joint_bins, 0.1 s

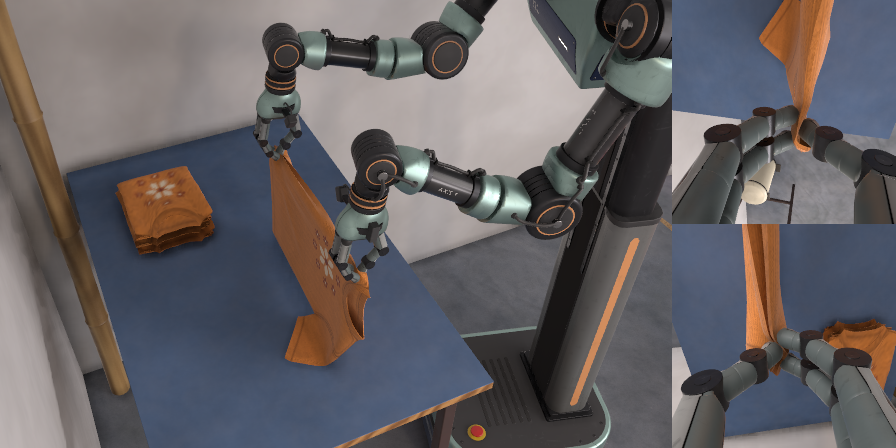R joints 35 -14 69 -11 -98 -11, 615 -114 264, 12 3 -99, 95 28 12, 0, tips 0 -10 144, 12 2 146, -12 3 146. L joints 16 1 103 -2 -109 16, 517 256 273, 16 4 -99, -95 -28 -16, 0, tips 0 20 143, 12 4 144, -12 3 144. Torso joints 932. Base. Camera 670 1118 1201, -11 -72 -68, -99 15 0

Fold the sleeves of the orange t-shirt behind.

129 130 126 130 129 130 0 128 128 128 128 128 128 128 128 128 131 127 123 127 129 126 0 128 128 128 128 128 128 128 128 128 128 126 125 130
